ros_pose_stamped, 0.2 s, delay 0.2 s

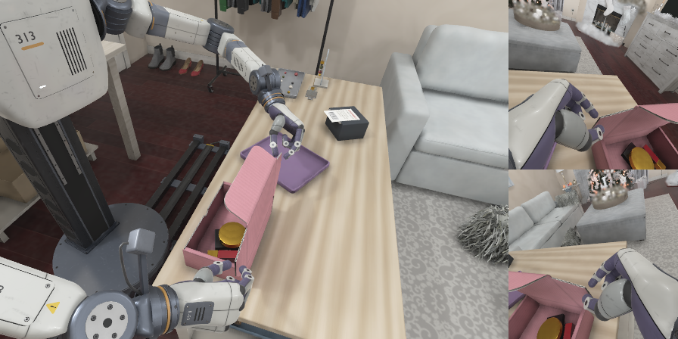R 670 -163 172, -12 81 -57, 99 15 0, 5, tips 16 33 123, 16 61 124, 6 43 73, -10 40 65, -21 39 59. L 623 171 173, 12 -81 -57, -99 -14 0, 4, tips 15 -33 123, 16 -60 124, 6 -44 73, -10 -40 65, -21 -39 59. Base. Camera 786 -385 638, -29 68 -68, 90 44 6
right_pose: {position: {x: 0.6699, y: -0.1629, z: 0.1723}, orientation: {x: -0.578, y: -0.672, z: -0.303, w: 0.349}}
right_gripper: {position: 0.0046}
right_thumb: {thumb_x: 0.0155, thumb_y: 0.0326, thumb_z: 0.1230}
right_index: {index_x: 0.0160, index_y: 0.0611, index_z: 0.1242}
right_middle: {middle_x: 0.0062, middle_y: 0.0434, middle_z: 0.0730}
right_ring: {ring_x: -0.0099, ring_y: 0.0401, ring_z: 0.0650}
right_little: {little_x: -0.0214, little_y: 0.0391, little_z: 0.0589}
left_pose: {position: {x: 0.6227, y: 0.1705, z: 0.1733}, orientation: {x: 0.670, y: -0.580, z: 0.350, w: 0.304}}
left_gripper: {position: 0.0044}
left_thumb: {thumb_x: 0.0153, thumb_y: -0.0325, thumb_z: 0.1230}
left_index: {index_x: 0.0160, index_y: -0.0601, index_z: 0.1237}
left_middle: {middle_x: 0.0064, middle_y: -0.0438, middle_z: 0.0731}
left_ring: {ring_x: -0.0100, ring_y: -0.0402, ring_z: 0.0650}
left_little: {little_x: -0.0215, little_y: -0.0388, little_z: 0.0586}
base: {forward: 0.0000, left: 0.0000, turn_left: 0.000}

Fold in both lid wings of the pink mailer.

right_pose: {position: {x: 0.6669, y: -0.1395, z: 0.1731}, orientation: {x: -0.579, y: -0.672, z: -0.304, w: 0.349}}
right_gripper: {position: 0.0025}
right_thumb: {thumb_x: 0.0147, thumb_y: 0.0316, thumb_z: 0.1246}
right_index: {index_x: 0.0152, index_y: 0.0611, index_z: 0.1257}
right_middle: {middle_x: 0.0062, middle_y: 0.0434, middle_z: 0.0747}
right_ring: {ring_x: -0.0099, ring_y: 0.0400, ring_z: 0.0657}
right_little: {little_x: -0.0215, little_y: 0.0391, little_z: 0.0593}
left_pose: {position: {x: 0.6250, y: 0.1481, z: 0.1735}, orientation: {x: 0.671, y: -0.579, z: 0.349, w: 0.305}}
left_gripper: {position: 0.0016}
left_thumb: {thumb_x: 0.0155, thumb_y: -0.0322, thumb_z: 0.1242}
left_index: {index_x: 0.0153, index_y: -0.0612, index_z: 0.1250}
left_middle: {middle_x: 0.0064, middle_y: -0.0437, middle_z: 0.0737}
left_ring: {ring_x: -0.0100, ring_y: -0.0403, ring_z: 0.0658}
left_little: {little_x: -0.0216, little_y: -0.0393, little_z: 0.0597}
